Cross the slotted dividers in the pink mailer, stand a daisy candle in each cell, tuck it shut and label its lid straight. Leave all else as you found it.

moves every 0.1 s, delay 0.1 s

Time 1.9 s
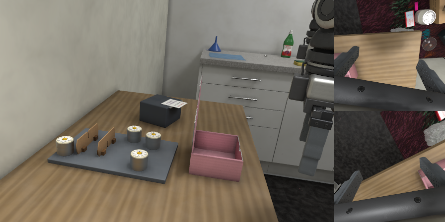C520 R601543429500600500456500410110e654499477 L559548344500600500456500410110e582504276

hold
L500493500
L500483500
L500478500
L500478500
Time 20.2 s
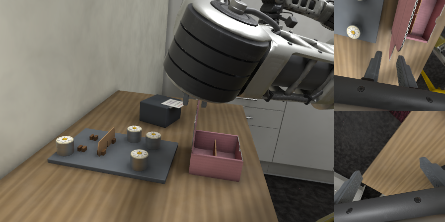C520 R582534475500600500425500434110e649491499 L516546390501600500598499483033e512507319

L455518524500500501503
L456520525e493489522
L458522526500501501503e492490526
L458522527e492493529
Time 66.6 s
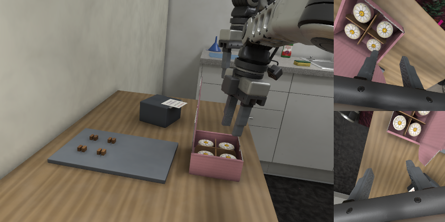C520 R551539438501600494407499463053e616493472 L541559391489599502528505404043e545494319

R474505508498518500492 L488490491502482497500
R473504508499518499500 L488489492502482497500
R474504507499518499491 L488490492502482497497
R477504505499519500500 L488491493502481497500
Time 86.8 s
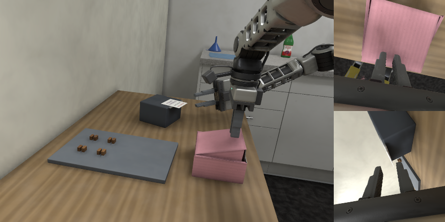C520 R531570477406518471522597487027e646526492 L548568402500600500515500599014e552484336

hold
hold
hold
L500502500
L500504500
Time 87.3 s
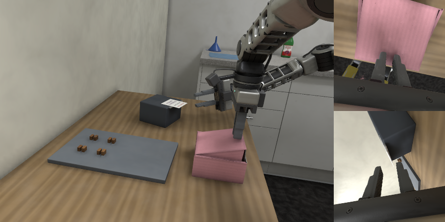C520 R531570477406518471522597487027e646526492 L550569404500600500515500599014e552484338

L500505500
L500506500
L500508500
L500510500
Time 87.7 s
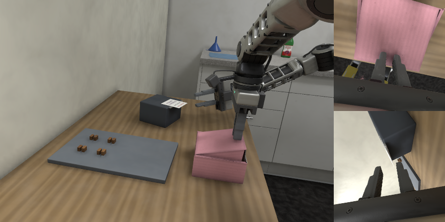C520 R531570477406518471522597487027e646526492 L550570404500600500515500599014e552485338

L501512500
L499500500
L500500500
hold
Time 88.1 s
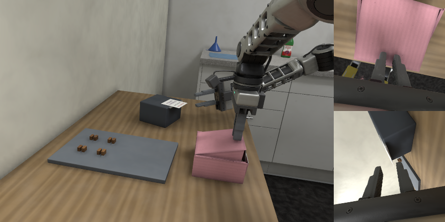C520 R531570477406518471522597487027e646526492 L550570404500600500515500599014e552485338

hold
hold
hold
R510501495
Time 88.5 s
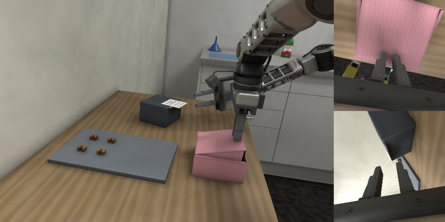C520 R531570477406518471522597487027e646526492 L550570404500600500515500599014e552485338

R519502488501499500496 L499499499
R519505479503493499500 L499493493501500500500
R514508468505487498494 L497488485503500499497
R513510460507484497500 L494489476508500498500
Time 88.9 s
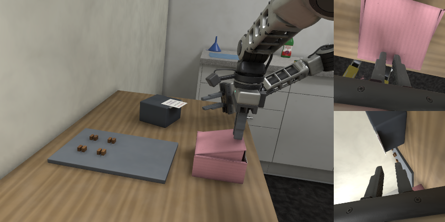C520 R538572471408520465524597492017e651526493 L550568402500600501515499599014e552484337

R514512456508483496495 L493494468514500497495
R514512454508483496500 L494499465518500496500
R514512454507483497496 L495502467519500496500
R515513455507483497500 L497511472519500496500e498531434
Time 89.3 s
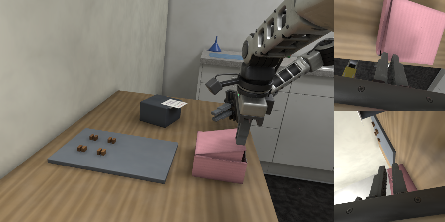C520 R545577451421529447528595510005e648521493 L548566388503597523515476596007e550484313

R515513456508483496494 L499520479518500496493e499544442
R514511458507484497500 L500530487518500496500e501548457
R513510463506485497500 L502534494517499496500e503544470
R509508474504489498500 L503528499512499497500e503531481
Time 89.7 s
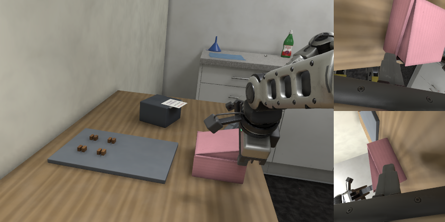C520 R552582433437539433527592527000e641517491 L548576380508587549513450586000e551501288

R505504483503494499500 L502519501508500498500
R502502488 L502509506
R499500489 L502502509501500500500
R498500491 L502500509
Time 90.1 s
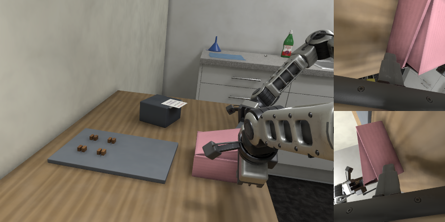C520 R554584425443542429526591533000e636515489 L549583382509581558512441580000e552510283

R498500494 L501500506
L500500503
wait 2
R500500497 L500500502
R499499497 L500500503
R498497497 L499497503
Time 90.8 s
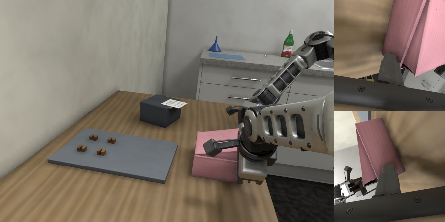C520 R554584424443542430526591533000e635516489 L549583384509581558512441580000e550510286

R497494498 L497494503
R496491498 L496490504
R495489497 L496489504
R494488497499499500500 L495488504
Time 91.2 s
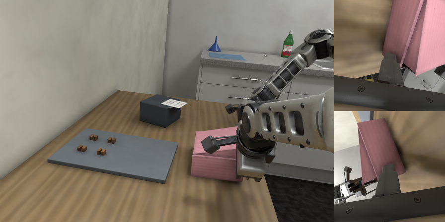C520 R553582424443543430526590533000e635514488 L548581384509581557512442581000e550509286

R493487498 L494487504
R492487498 L492487504
R491487498 L491487504
R490488499 L490487505
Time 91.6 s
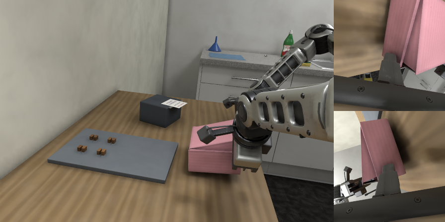C520 R550577424443542430527591533000e633509487 L545576384509581557512442581000e551508285

R490488499 L490487505
R490489499 L490489505
R489489498 L491490504
R490491498 L491490504
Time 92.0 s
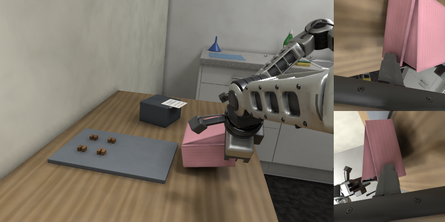C520 R546572425443543430527591533000e631506485 L541572385509581557512442581000e551507286

R491492497 L492491505
R492494498 L493493505
R493494498 L494495504
L497497503
